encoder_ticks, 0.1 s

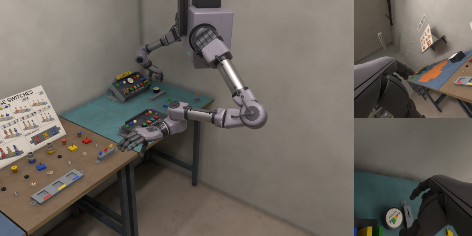R joints -20 64 68 -125 95 -27, 160 -638 92, -2 -1 -100, -99 -13 2, 40, tips 15 8 124, 24 84 125, 5 43 74, -11 40 66, -27 37 60. L joints -38 49 136 141 53 -96, 379 372 227, 60 22 -77, -72 -26 -64, 96, tips 15 12 123, 26 -105 124, 5 -106 125, -16 -106 122, -40 -102 103. Torso joints 605. Base. Camera 388 1451 981, -15 -86 -49, -99 17 1
1816,2778,2818,627,3133,1744,40,15,8,124,24,84,125,5,43,74,-11,40,66,-27,37,60,1615,2606,3601,3648,2655,954,96,15,12,123,26,-105,124,5,-106,125,-16,-106,122,-40,-102,103,605,0,0,2048

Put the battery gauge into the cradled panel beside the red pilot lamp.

1812,2778,2821,629,3131,1747,40,15,8,124,24,84,125,5,43,74,-11,40,65,-27,37,59,1611,2612,3602,3646,2658,961,96,15,12,123,26,-105,124,5,-106,125,-16,-106,122,-40,-102,103,605,3,-10,2048
